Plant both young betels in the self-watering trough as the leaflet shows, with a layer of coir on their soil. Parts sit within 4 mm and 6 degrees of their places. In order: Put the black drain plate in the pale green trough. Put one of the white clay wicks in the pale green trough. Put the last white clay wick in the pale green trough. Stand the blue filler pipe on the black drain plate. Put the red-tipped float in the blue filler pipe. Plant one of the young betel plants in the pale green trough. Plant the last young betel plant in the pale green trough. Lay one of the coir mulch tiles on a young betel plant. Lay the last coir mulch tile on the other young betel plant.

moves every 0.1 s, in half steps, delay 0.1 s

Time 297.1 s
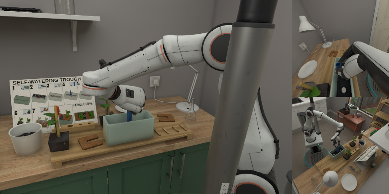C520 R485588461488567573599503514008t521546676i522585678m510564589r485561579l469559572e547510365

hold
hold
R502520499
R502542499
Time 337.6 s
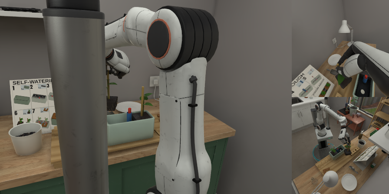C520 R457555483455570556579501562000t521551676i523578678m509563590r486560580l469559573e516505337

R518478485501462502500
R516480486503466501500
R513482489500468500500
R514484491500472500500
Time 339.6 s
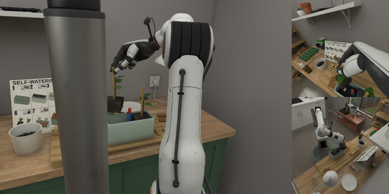C520 R467548464443571459440498580000t521551676i523578678m509564589r486561579l469559572e523511363

R505514483496456501500
R503512486496462501500
R504508488496470501500
R505508492496478501500
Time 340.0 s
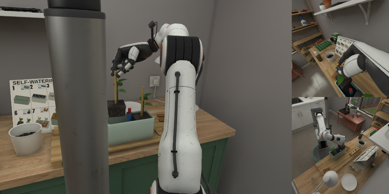C520 R469551460457571444420498559000t521551676i523578678m509564589r486561579l469559572e523519378

R502506493496486500500
R500504496497490499500
R500500496
hold
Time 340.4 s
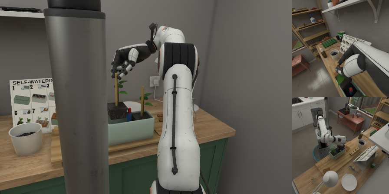C520 R470553458466570437411499547000t521551676i523578678m509564589r486561579l469559572e522523384

hold
hold
R502504499
R502512499
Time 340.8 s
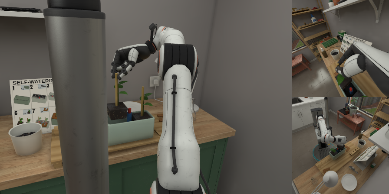C520 R470553458467570437411499546000t521551676i523578678m509564589r486561579l469559572e522524384

R501516497
R501518497
R500524500
R500532500
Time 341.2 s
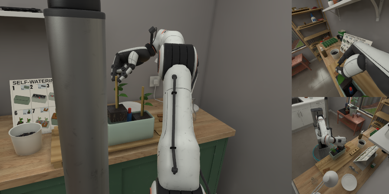C520 R470556458467570437411499546000t521551676i523578678m509564589r486561579l469559572e522524384

R499534498
R501532497
R502530499
R504526499
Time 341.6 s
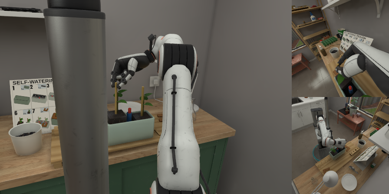C520 R470565459467570437411499546000t521551676i523578678m509564589r486561579l469559572e522524384

R503520497
R501514497
R501508497
R501506497
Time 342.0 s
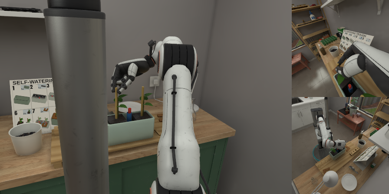C520 R470570459467570437411499546000t521551676i523578678m509564589r486561579l469559572e522524384

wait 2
Rt502509497i501492497
Rt500503499i500497499
Rt500499500i500501500
Rt500499500i500501500
Rt500498500i500502500
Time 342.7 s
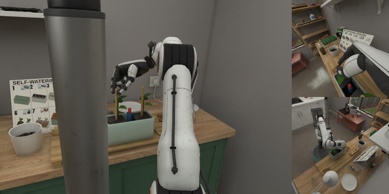C520 R470571459467570437411499546001t521550676i523579678m509564589r486561579l469559572e522524384

Rt501498500i500502500
Rt500495500i499507500m500499502r500499502l500499502
Rt500489500i498513499m500500503r500500505l500499504
Rt500487500i499515500m500498510r500499506l500498504
Rt500492500i499511500m500499506r500495506l501498508
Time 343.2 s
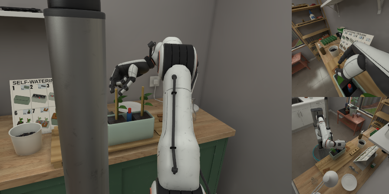C520 R470571459467570437411499546010t521544676i522586678m509564591r486560582l469558575e522524384

Rm500499509r500496506
Rm500500508r500501505l501499506
R502498499r500501505
R506494504r500500503
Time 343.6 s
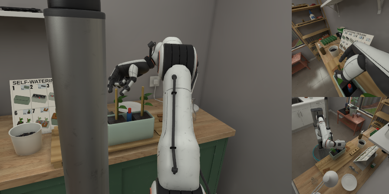C520 R470571459467570437411499546023t521536676i522598678m509562603r486558590l469556583e522524384

R509486514
R515476524r500500501
R517468528r500500501
R515470524
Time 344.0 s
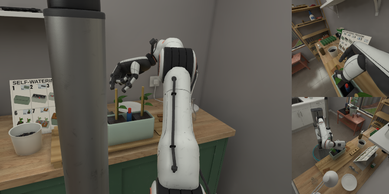C520 R472567463467570437411499546023t521536676i522598678m509562605r486557593l470556584e522527388

R511478517
R505490507
R502496499
hold
